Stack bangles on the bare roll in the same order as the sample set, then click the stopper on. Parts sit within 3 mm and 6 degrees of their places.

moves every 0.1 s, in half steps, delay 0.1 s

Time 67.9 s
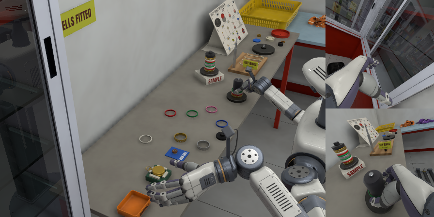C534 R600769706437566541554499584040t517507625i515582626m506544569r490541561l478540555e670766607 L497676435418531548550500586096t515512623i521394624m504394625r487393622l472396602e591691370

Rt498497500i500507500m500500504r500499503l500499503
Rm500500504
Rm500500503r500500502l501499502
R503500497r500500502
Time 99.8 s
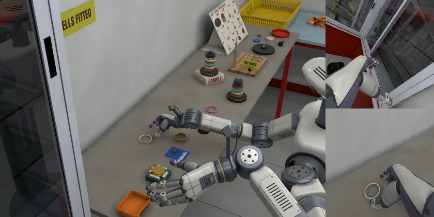C534 R486772615427566486481499598048t515503625i515590625m506544574r490541566l478540559e607763594 L497676435418531548550500586096t515512623i521394624m504394625r487393622l472396602e591691370

R500502500
R490508498
R479516495
R470524492
R469530494500498500500
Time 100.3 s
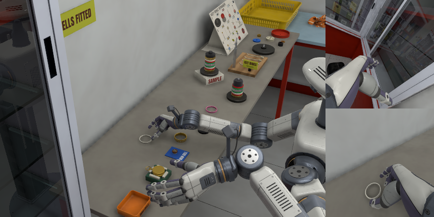C534 R484773615427566486481499598048t515503625i515590625m506544574r490541566l478540559e605763592 L497676435418531548550500586096t515512623i521394624m504394625r487393622l472396602e591691370

R476528495
R486524497
R496516499
R500510500t500504500i500494500
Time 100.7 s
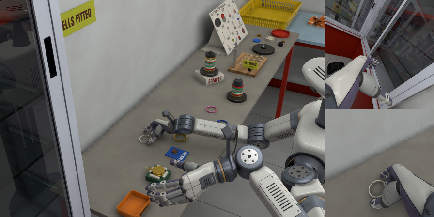C534 R479779614427567486480499598048t515503625i515590625m506544574r490541566l478540559e601761590 L497676435418532548550500587096t515512623i521394624m504394625r487393622l472396602e591691370

R500506500t500510500i500489500
R500506500i500495500
Rt499508500i500495500
Rt499497500i500499500
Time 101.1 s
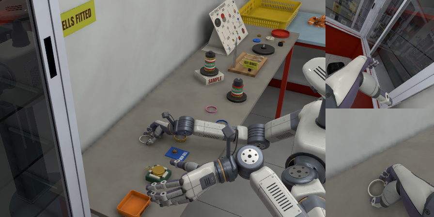C534 R479780614427566485480499598038t516510625i515582625m506544574r490541566l478540559e601762589 L497676435418531548550500586096t515512623i521394624m504394625r487393622l472396602e591691370

Rt499500500i501493500m500500499r500500499l500500499
Rm500500497r500500497l500500498
Rt498503500i500495500l500500497
Rt498504499m500500497r500500497
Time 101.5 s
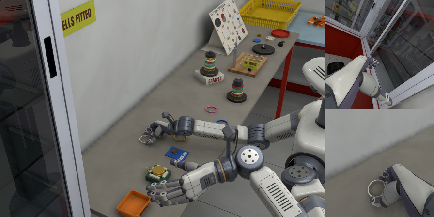C534 R479780614427566486480499598038t517509625i515580626m506544573r490541565l478540558e601762589 L497676435418531548550500586096t515512623i521394624m504394625r487393622l472396602e591691370

Rm500500497r500500497l501500498
Rt498505499r500501498
R500502500i500495499m500500498l500501499
R504492504
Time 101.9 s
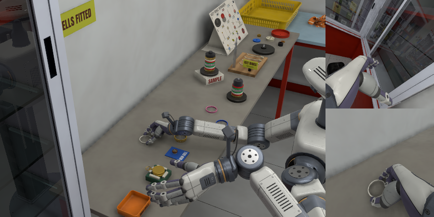C534 R479780614427566486480499598038t516509624i515580626m506544569r490541561l479540556e601762589 L497676435418531548550500586096t515512623i521394624m504394625r487393622l472396602e591691370

R514480512t499505500
R533466526501504501500i500496500
R553460538500506500500t501505500e540508536
R568460551500510500500l501499500e552508542
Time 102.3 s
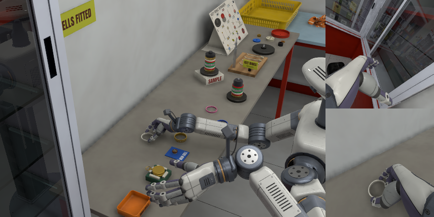C534 R482777616426566487481499598037t515509624i515579625m506544568r490541561l478541555e604762591 L497676435418532548550500586096t515512623i521394624m504394625r487393622l472396602e591691370

R578464561500512500500e557510542
R584468564500514500500m500500501e562510538
R586470564500514500500
R585472562500516500500
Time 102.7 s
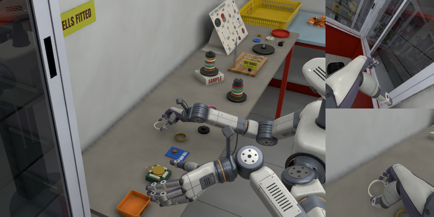C534 R498769628426566493489498599037t515509624i515580625m506544568r490541561l479540555e615764600 L497676435418531548550500586096t515512623i521394624m504394625r487393622l472396602e591691370

R586476564500516500500
R585476565500518500500e559500529
R585478565500518500500e559496529
R584478564500518500500e556494527
